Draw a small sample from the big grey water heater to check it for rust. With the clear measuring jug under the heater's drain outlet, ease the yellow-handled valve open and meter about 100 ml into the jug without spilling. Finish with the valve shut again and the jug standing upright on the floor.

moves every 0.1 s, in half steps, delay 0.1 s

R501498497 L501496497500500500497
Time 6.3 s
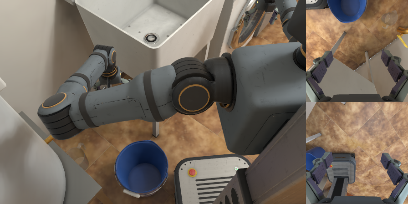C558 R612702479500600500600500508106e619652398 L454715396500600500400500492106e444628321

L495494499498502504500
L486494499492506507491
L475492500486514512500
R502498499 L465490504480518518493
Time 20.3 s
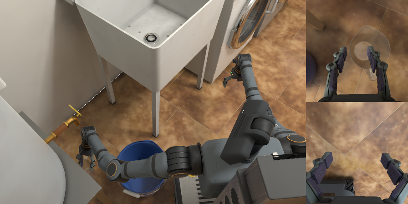C558 R612819478500600500600500508106e619769398 L396846364482585451404496529049e455770333

L510556485
L502560487502496499500
L499554489
L498542492
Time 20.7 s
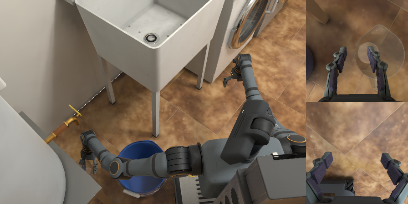C558 R612819478500600500600500508106e619769398 L398856361489587451402498518049e458773337

L500530496
L501516497
hold
L500500500
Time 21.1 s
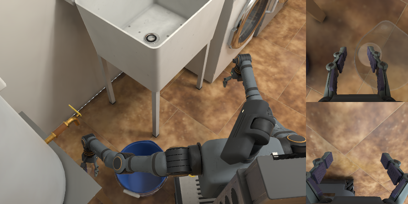C558 R612819478500600500600500508106e619769398 L398862360489587451402498518049e460775343

L500498500500500500460
L500498500500500500460
L502496499500500500460
L501496497500500500460
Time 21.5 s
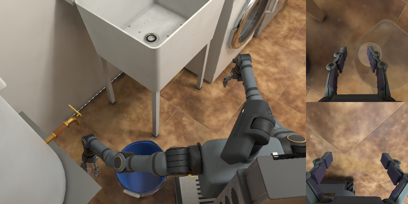C558 R612819478500600500600500508106e619769398 L398863360489587451402498518049e460775344

L501496497500500500465
hold
hold
hold
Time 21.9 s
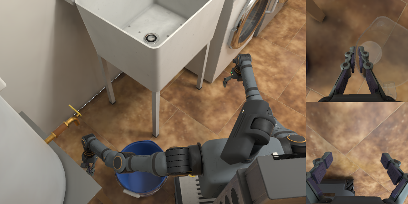C558 R612819478500600500600500508106e619769398 L398863360489587451402498518007e460775343

hold
hold
L504482507
L512466516500504500500
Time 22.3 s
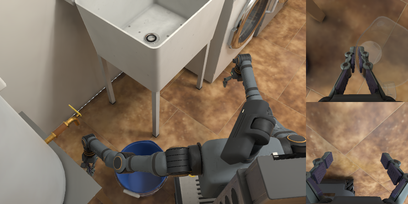C558 R612819478500600500600500508106e619769398 L398863360489587451402498518006e460775343

L525460539501510502500
L539466561500518500500
L549480578500522500500
L550490584500524500500
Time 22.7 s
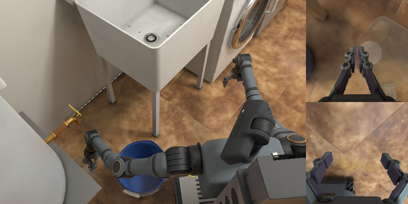C558 R612819478500600500600500508106e619769398 L402858366486587452403497524006e460775338

L549498578500522500500
L541498568502520499500
L533498555502518499500
L526496541500512500500
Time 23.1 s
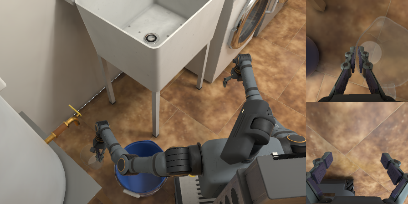C558 R612819478500600500600500508106e619769398 L411857380480587454407498537006e465779343

L516498523500508500500
hold
hold
hold
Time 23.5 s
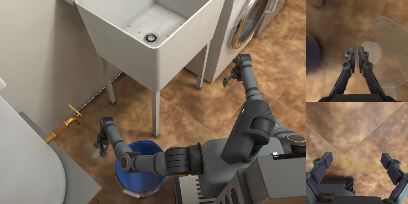C558 R612819478500600500600500508106e619769398 L414857386477587455410499543006e467781346

hold
hold
L502508499502500503500
L502518499
L502524499
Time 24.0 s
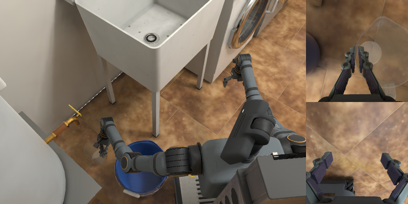C558 R612819478500600500600500508106e619769398 L414858386477587456410498543006e467781346

L500520500502500503500
L500514500
L500510500
L500504500
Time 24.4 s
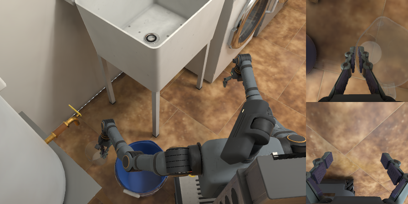C558 R612819478500600500600500508106e619769398 L414862386476587456410496543006e469782347

L500500500500500500534
hold
hold
hold
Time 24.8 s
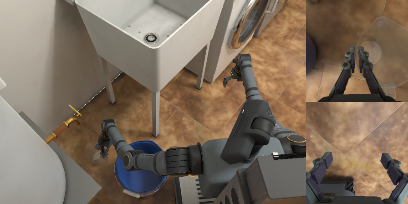C558 R612819478500600500600500508106e619769398 L414863386476586456410497543008e469782349

hold
hold
hold
hold
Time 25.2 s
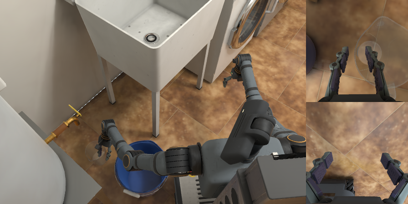C558 R612819478500600500600500508106e619769398 L414863386476587456410497543040e469782348

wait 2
L502476503
L504452507
L507418512502500503500
L508400518504500507500
L505392525507500517500
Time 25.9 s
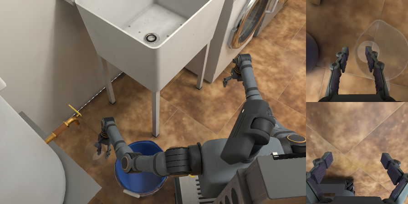C558 R612819478500600500600500508106e619769398 L414856387475587457410496543040e467781344

L503398533510500526503
L500408537514500533500
L498416538517500538505
L498420536517500538500
